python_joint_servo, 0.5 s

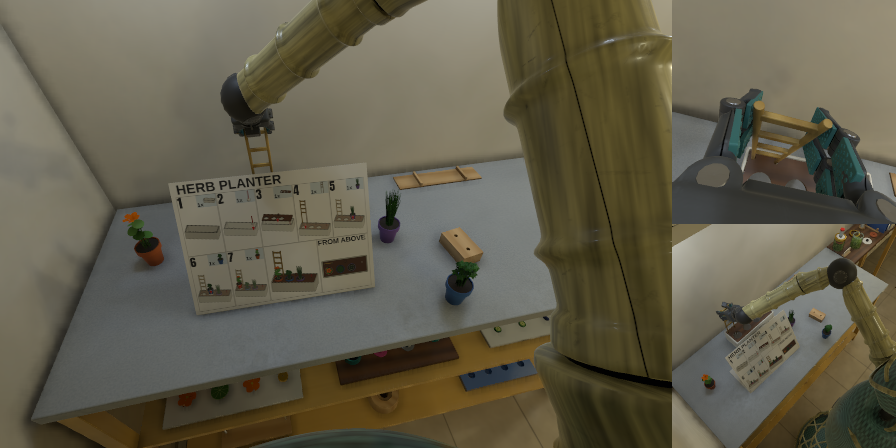R joints 131 7 36 94 -113 -38 -76, 948 24 274, 79 0 -61, 0 -100 0, 58. Torso joints 673. Base. Head -12 43. Camera 131 -17 666, 71 -15 -69, -21 -98 0
arm.servo_j([2.291, 0.114, 0.634, 1.632, -1.976, -0.658, -1.320])
arm.gripper.move(0.058)
torso.move(0.673)
base.move(0.000, 0.000, 0.000)
head.move(-0.211, 0.757)

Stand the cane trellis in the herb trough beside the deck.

arm.servo_j([2.284, 0.114, 0.634, 1.633, -1.989, -0.659, -1.309])
arm.gripper.move(0.050)
